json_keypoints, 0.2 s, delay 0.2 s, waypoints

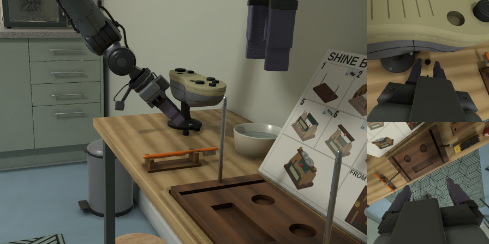R 299 -179 292, 0 0 -100, 0 -100 0, 94. L 230 366 48, 71 -2 -71, -3 -100 0, 33. Base. Camera 137 -757 367, 9 96 -28, 100 -8 4
{"right": {"points": [299.2, -179.0, 411.5, 299.2, -122.0, 291.5, 299.2, -236.0, 291.5]}, "left": {"points": [144.7, 368.6, 133.0, 228.9, 340.1, 48.2, 230.3, 392.6, 48.2]}, "base": [0.0, 0.0, 0.000]}

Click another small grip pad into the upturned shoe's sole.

{"right": {"points": [299.1, -179.5, 411.7, 299.1, -122.6, 291.7, 299.1, -236.6, 291.7]}, "left": {"points": [168.8, 366.6, 111.1, 252.8, 338.1, 26.2, 254.2, 390.6, 26.2]}, "base": [0.3, 0.0, -0.001]}
